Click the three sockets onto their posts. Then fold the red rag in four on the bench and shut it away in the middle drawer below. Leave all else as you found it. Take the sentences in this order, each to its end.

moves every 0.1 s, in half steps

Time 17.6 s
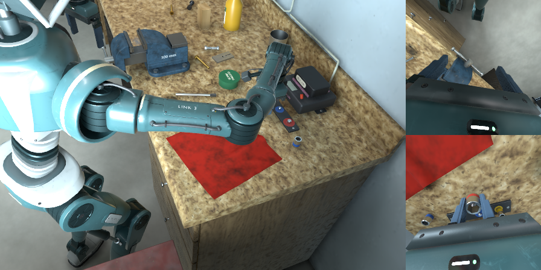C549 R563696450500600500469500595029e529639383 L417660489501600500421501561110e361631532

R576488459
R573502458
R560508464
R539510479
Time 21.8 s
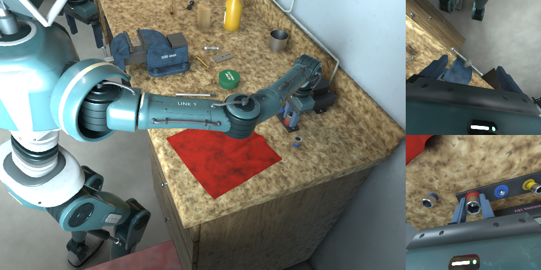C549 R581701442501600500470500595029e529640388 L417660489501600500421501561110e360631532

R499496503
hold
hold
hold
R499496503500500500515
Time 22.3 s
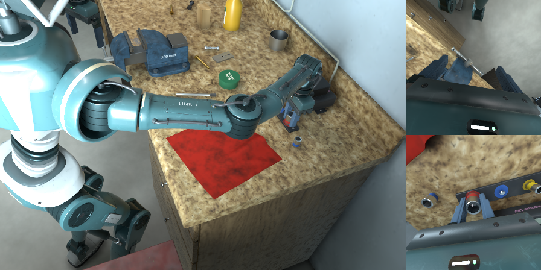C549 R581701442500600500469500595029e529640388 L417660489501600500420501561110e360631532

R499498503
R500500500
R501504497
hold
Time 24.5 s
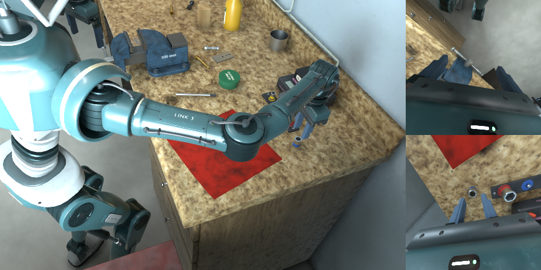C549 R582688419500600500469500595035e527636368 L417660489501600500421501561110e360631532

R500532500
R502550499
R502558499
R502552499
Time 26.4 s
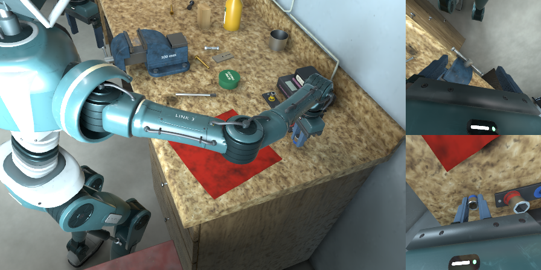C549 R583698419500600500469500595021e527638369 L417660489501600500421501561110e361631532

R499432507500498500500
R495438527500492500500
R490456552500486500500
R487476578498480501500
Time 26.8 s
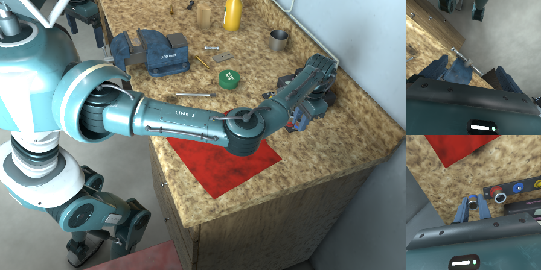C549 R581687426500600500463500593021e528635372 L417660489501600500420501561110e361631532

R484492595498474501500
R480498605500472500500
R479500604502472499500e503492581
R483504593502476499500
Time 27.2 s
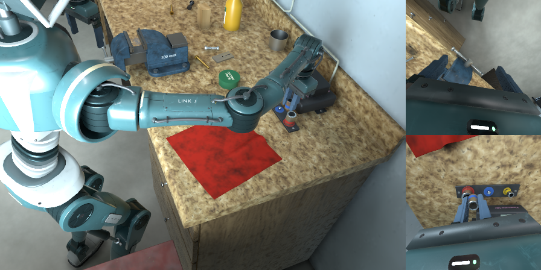C549 R577687447500600500446500584021e529635388 L417660489501600500420501561110e361631532

R487510578500480500500
R490522549500486500500
R494530525
R499536507
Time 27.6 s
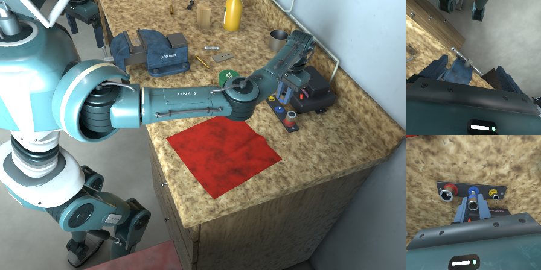C549 R576692456500600500439500579021e528636398 L417660489501600500421501561110e361631532

R501534502
R500528500
R500518500
R500510500
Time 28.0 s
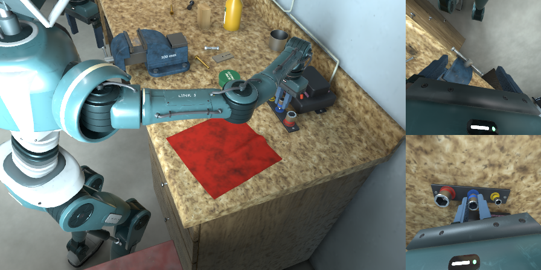C549 R576697456500600500439500579021e528639399 L417660489501600500421501561110e361631532

hold
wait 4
R498500501
R497504499
R499508498
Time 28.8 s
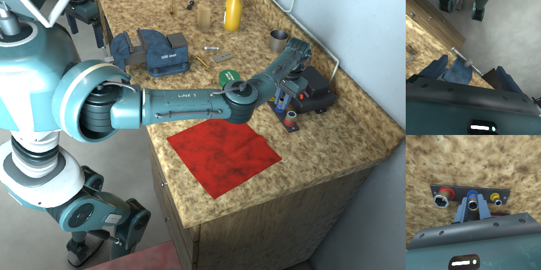C549 R575697457500600500439500579021e528639399 L417660489501600500420501561110e361631532

R500512500
R500514500
R498518501
R498526501
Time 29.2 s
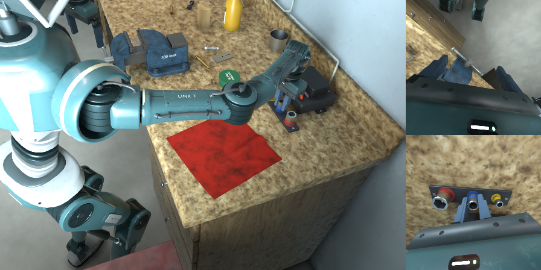C549 R576699456500600501439500579021e528640399 L417660489501600500421501561110e361631532

R498532501
R498536501
hold
hold
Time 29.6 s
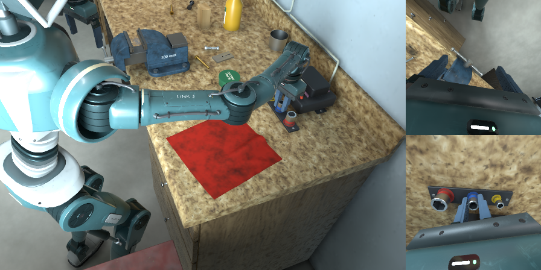C549 R576700456501600501439500580021e527641399 L417660489501600500421501561110e361631532

hold
hold
R498512501
R499498503
R499496503
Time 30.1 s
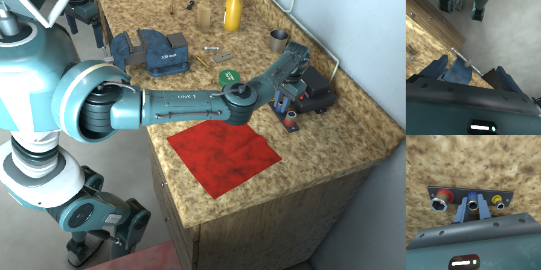C549 R576700456500600500439500579021e527641399 L417660489501600500420501561110e361631532

hold
hold
hold
R499496503500498500515 L510502506500508500460e500490500
R499498503 L522502514500518500460e504476498
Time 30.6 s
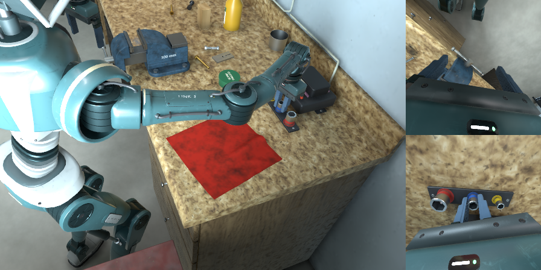C549 R576700457500600500439500579022e527641399 L418660490501600500422501562109e361631532

L544502526500534500460e513470498
R501504497 L561504535500546500460e523470498
L573504540500556500460e529458495
R501500497 L575504546500560500460e537466493
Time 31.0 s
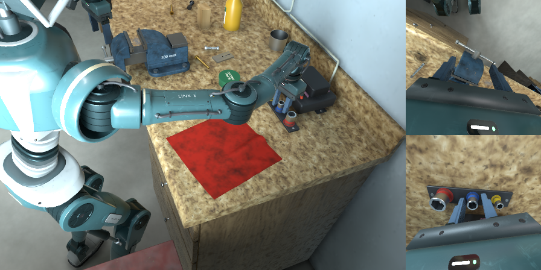C549 R576700457500600500438500579036e527641399 L429661496500600500444500583073e365624532

R500486500 L578504547500562500460e546484493
R500470500 L581504547500562500468
R497456504500494500500 L580504546499562498500
R492446506500486500496 L578504547499564498500
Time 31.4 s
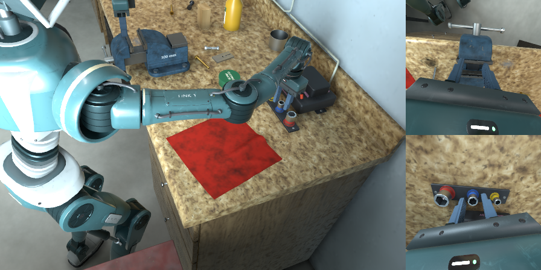C549 R575695457500600500437500578036e528639399 L446662506500600499485501599037e376622530

R484448512500470500500 L578506547500564500500
R477456518500456500500e501474497 L577506545502560499500
R470466521500446500500e500482500 L568504538502552499500
R467470523500440500500e501486502 L552502530502542499500
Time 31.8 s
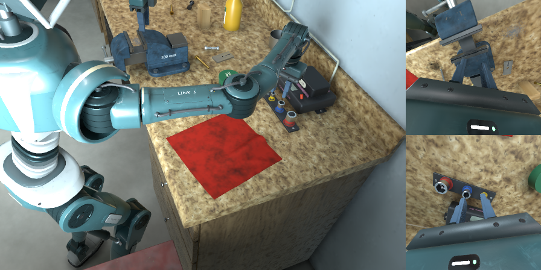C549 R571685460500600500418500557032e528634399 L461663515500600500527500596032e388623526

R468472525500438500500 L533502517499526498500
R468474525500438500500 L518504509499514498500
R466472526500438500500
R468472525500438500500
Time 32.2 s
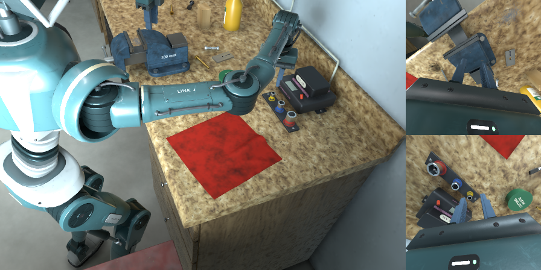C549 R564680465500600500401500516032e528632400 L466663518500600500539500592032e392623525

R468472525498438501500
R468474525498438501500
R466474526500438500500
R468474525500438500500
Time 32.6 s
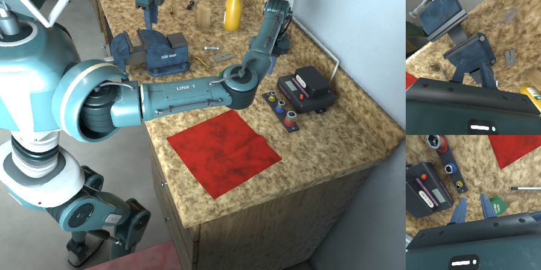C549 R557674470500600500404500471032e527630403 L466663518500600500539500592032e392623525

R469472524500438500500e495482513
R468472525500438500500
R468472525500440500500
R468474525500440500500 L500498500
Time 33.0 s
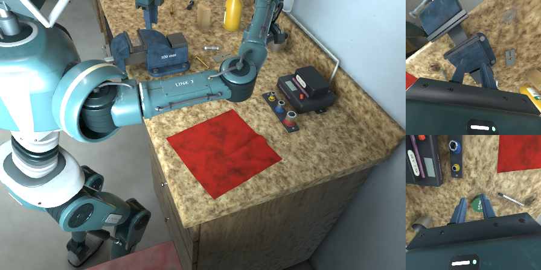C549 R551668476500600500426500433032e526627406 L466663518500600500539500592032e392623525

R469476524500442500500
R472476520500446500500
R478482515500460500500
R486488511500474500500
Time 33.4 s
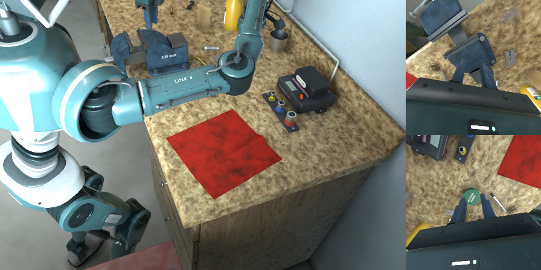C549 R545663480500600500455500410032e525626409 L466663518500600500539500592032e392623525

R494496505500486500500
hold
hold
hold
R500500500
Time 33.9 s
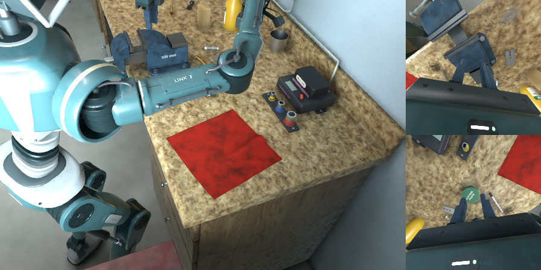C549 R544663481500600500461500408032e525625410 L466663518500600500539500592032e392623525

B500500497
B499500487
B499500474
B499500460
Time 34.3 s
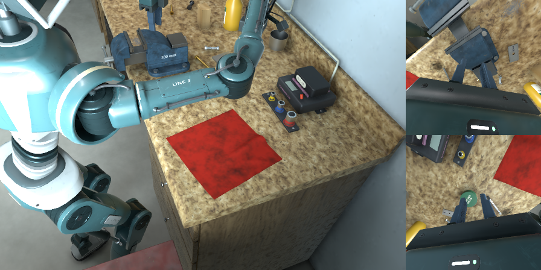C549 R547663473500600500457500410032e525625405 L470663514500600500544500590032e396623525

B499500448
B499500437
B499500430
B499500425
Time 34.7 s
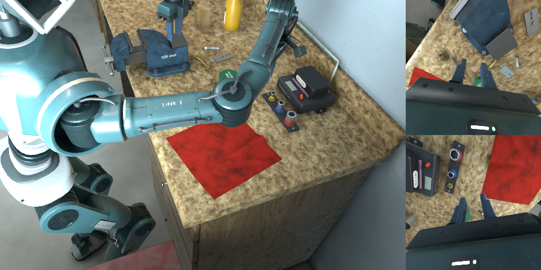C549 R556663444500600500441500420032e522625383 L488663499500600500559500580032e415623523

B499500422
B499500422
B499499426
B499499431
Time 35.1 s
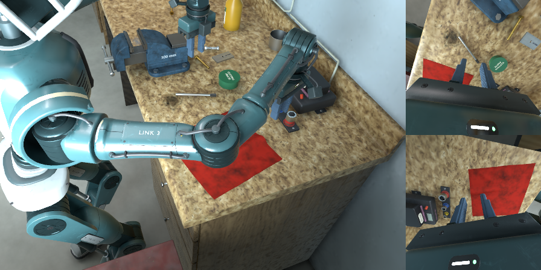C549 R559663408500600500424500435032e512625356 L505663476500600500576500565032e440623516

B499500439
B499500450
B499500463
B499500476
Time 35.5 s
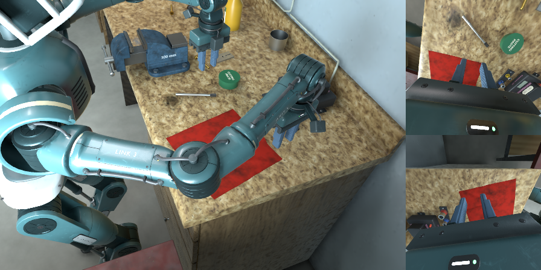C549 R557663386500600500416500445032e503625339 L513663461500600500584500555032e455623508

hold
hold
hold
hold
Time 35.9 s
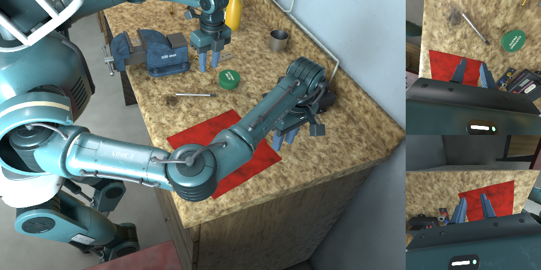C549 R557663385500600500416500446032e501625337 L513663460500600500584500554032e457623507

hold
R502510508 L509510496
R507522520 L522524494
R514542536 L538544490
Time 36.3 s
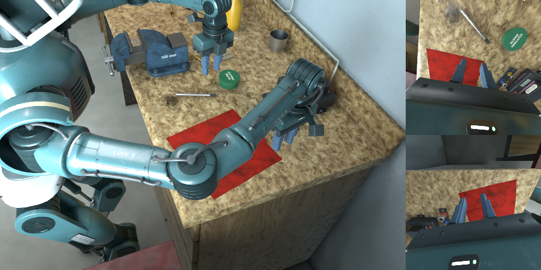C549 R558666388500600500416500446032e502626339 L516666459500600500584500554032e458624506

R522556547 L551558483
R524568555 L560566479
R525570558 L565570479
R523568557 L562568480
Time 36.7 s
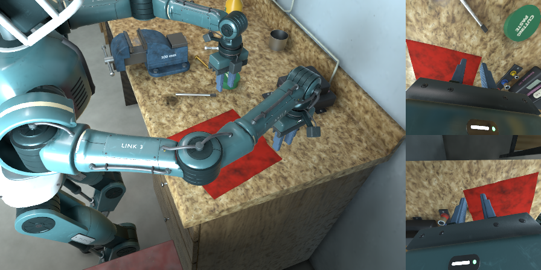C549 R563680399500600500416500446032e504631350 L529680455499600500584501554032e463630495

R520562553 L557564482501498498500
R516548541500498500500 L545548486
R510532527 L531532490
R506514513 L516516496
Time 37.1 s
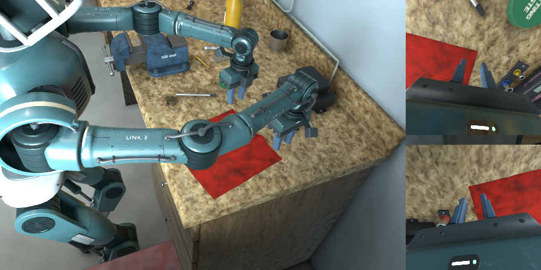C549 R566689406500600500416500445032e505636362 L537689452500600500584500555032e467635482

hold
R500500500
hold
R500500500
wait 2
R499516502 L501514498
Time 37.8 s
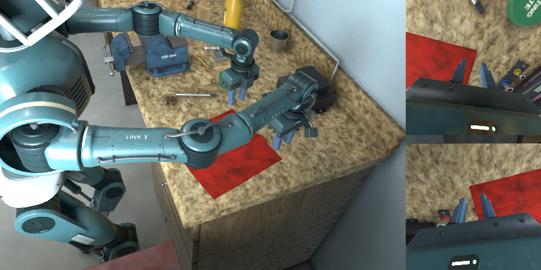C549 R566689407500600500416500445032e505636363 L537689452500600500584500555032e467635480

R499534502 L502530497
R499550502 L500546496
R499552502 L502550497
R496546502 L501544498
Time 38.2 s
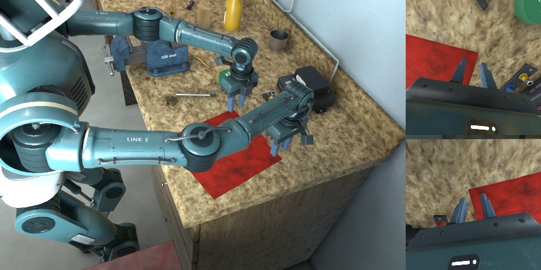C549 R565698407500600500416500445032e504640364 L537697452500600500584500555032e467639479

R497534501 L500532500
R500522500 L500520500
R502514501 L500514500
L500508500
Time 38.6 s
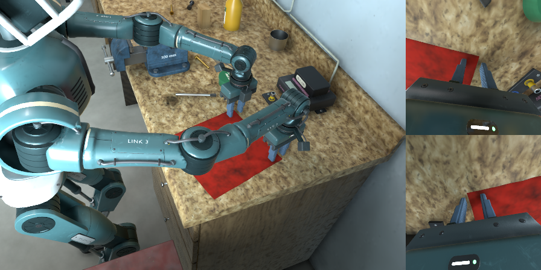C549 R565703407500600500416500445032e504643364 L537702451500600500584500555032e467642478

R500502500
hold
hold
R500502500 L500502500
R500504500 L500504500
R500506500
R500508500 L500506500
hold
L500508500
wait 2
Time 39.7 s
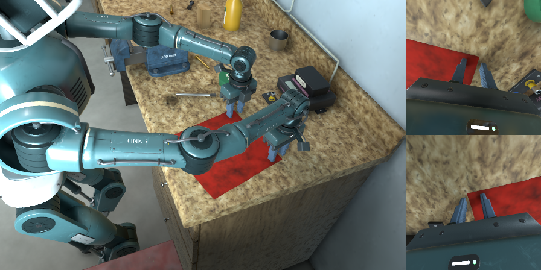C549 R565703407500600500416500445032e504643365 L537702451500600500584500555032e467642478

R498508499500500500492 L498508499500500500492
R495508497 L497508498
R493508496500500500487 L495508497500500500490
R494508494 L493508496
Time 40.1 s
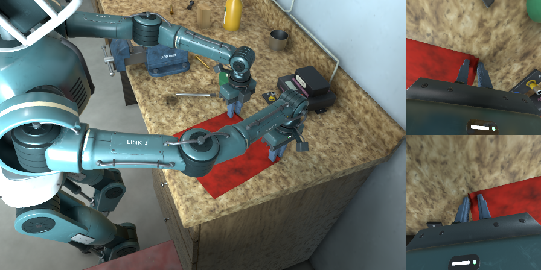C549 R564703407500600500416500445016e504643363 L536702451500600500584500555017e467642479

R494508494502502501492 L493508496502500501492
R492508493 L493508496
R494508494500500500495 L495508497500500500495
R494508494 L493508496
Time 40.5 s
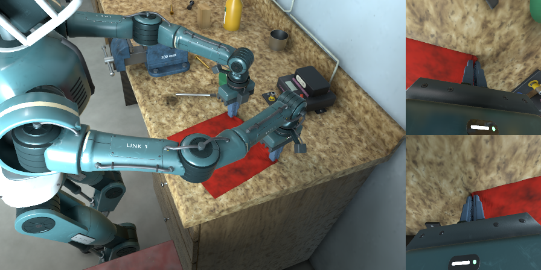C549 R563703406500600500416500446002e504644360 L535702450500600500584500555002e467643480

R494508494
L497508498
hold
hold
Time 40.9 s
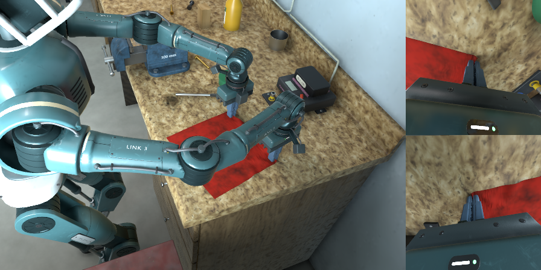C549 R562703405501600500416500445002e504644358 L534702450500600500584500555002e466643481

hold
R492492493504500498500 L491490495504500498500
R484470488506500494500 L481470489506500494500
R471442479510500487500 L468442479508500486500
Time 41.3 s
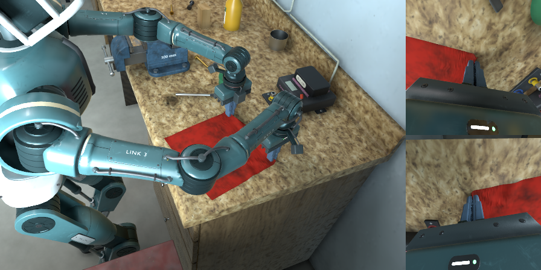C549 R560700404504600502416504445002e504644353 L532698448503600502584496555002e466642484

R458424473510500483500 L456426472510500483500
R446426465515500478500 L445424466515500478500
R441434462516500477500 L439432461516500477500
R435448456517500475500 L433446457518500473500e496458516
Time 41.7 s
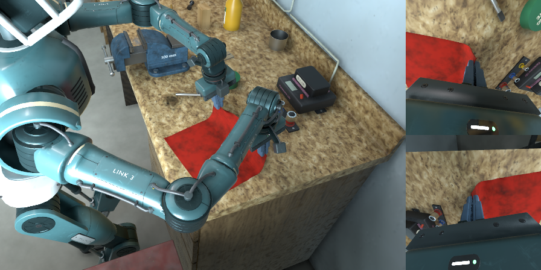C549 R549685397520597512419523447002e499640330 L520683441520597512581477553002e464635493

R430460453519500471500 L427462454520500472500
R427484451521500471500e424496383 L423484454520500472500
R427504451521500471500e415494391 L425504450519500471500
R430528453518500473500 L427526454519500471500
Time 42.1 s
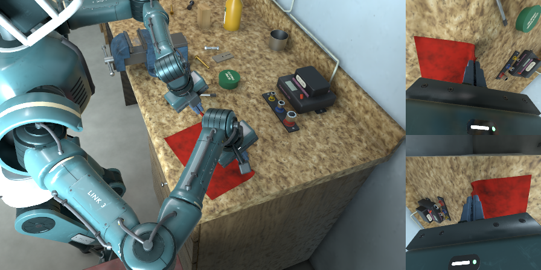C549 R534683386540588525426547452002e484639307 L505681431540588525574453548002e464629491

R433544457517500475500 L429542455517500475500e515496446
R439558462513498482500 L436558459513500482500e514496439
R444566465509498489500 L443566463509500489500e512516438
R458560473504500493500 L456560472504500493500e510530455
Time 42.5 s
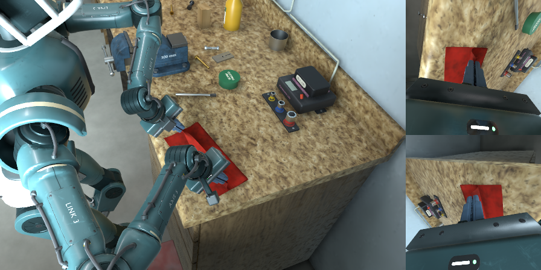C549 R521694379550581532433559456002e468639293 L492693423550580532567440544002e467630479

R470546480502500497500 L468546479502500497500
R484526491 L483526490
hold
R500500500
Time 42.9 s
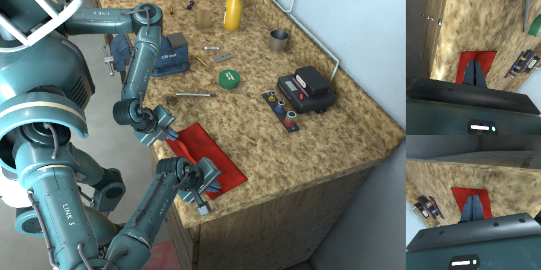C549 R518699377550580533433560456002e464638291 L489698421551580533567439543002e468634475

hold
R500500500501500498514 L500500500500500500514
R500500500
L498500499
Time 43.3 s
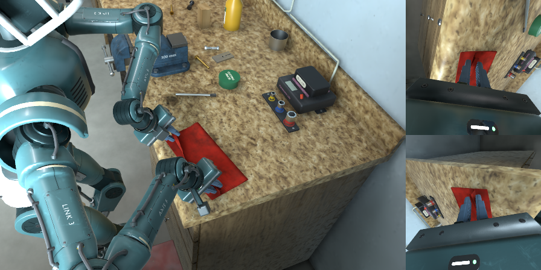C549 R518699377551579533433561457016e464638291 L489698421551580533567440544016e468634475

R499500497
R498500496 L497500498
hold
R497500498 L497500498
